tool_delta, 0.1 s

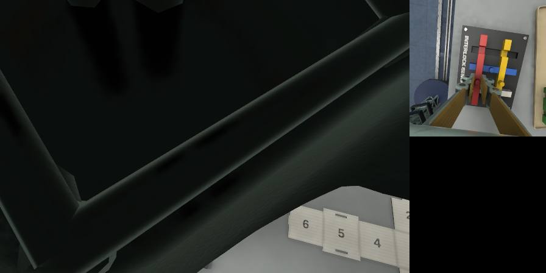R -56 624 114, 0 100 -1, 25 1 97, 17. Base. Camera 688, 3 87 49, 100 -3 0

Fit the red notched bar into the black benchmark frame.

R500500507500500500483
